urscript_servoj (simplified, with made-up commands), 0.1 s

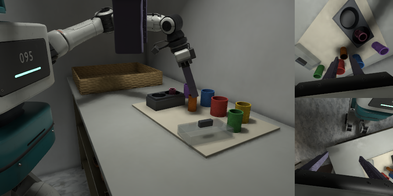R joints 154 30 -124 85 -38 101 -136, 399 -187 1084, 0 0 -100, 0 100 0, 128. L joints 123 52 -120 93 98 -69 35, 574 313 865, 34 -2 -94, 5 100 0, 43. Torso joints 198. Base. Camera 420 -449 1094, -2 95 -31, 100 2 -1
right: servoj([2.6953, 0.5149, -2.1605, 1.4855, -0.6652, 1.7672, -2.3755])
right: rq_move(0)
left: servoj([2.1385, 0.8991, -2.1030, 1.6144, 1.7136, -1.1976, 0.6075])
left: rq_move(169)
set_torso([0.198])
set_base([0.000, 0.000, 0.0000])

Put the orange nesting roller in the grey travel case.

left: servoj([2.1219, 0.9047, -2.1071, 1.6253, 1.6971, -1.1799, 0.6167])
set_base([0.000, 0.000, 0.0004])
